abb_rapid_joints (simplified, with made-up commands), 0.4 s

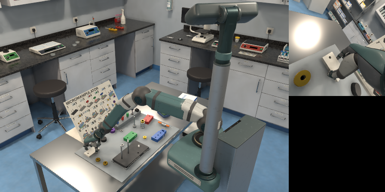R joints -22 75 69 -2 -7, 693 272 23, 4 -6 -100, 88 47 0, 31, tips 17 15 125, 16 77 125, 6 44 69. Torso joints 840. Base. Camera -471 875 1125, 65 -58 -49, -67 -74 0
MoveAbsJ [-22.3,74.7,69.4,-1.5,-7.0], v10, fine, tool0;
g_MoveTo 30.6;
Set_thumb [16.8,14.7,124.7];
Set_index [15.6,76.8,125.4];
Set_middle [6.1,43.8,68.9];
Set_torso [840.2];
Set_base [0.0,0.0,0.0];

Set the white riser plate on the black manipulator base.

MoveAbsJ [-23.7,74.2,73.4,-9.7,-32.8], v100, fine, tool0;
g_MoveTo 16.1;
Set_thumb [15.3,19.0,124.6];
Set_index [15.0,73.8,125.3];
Set_middle [6.1,43.8,65.9];
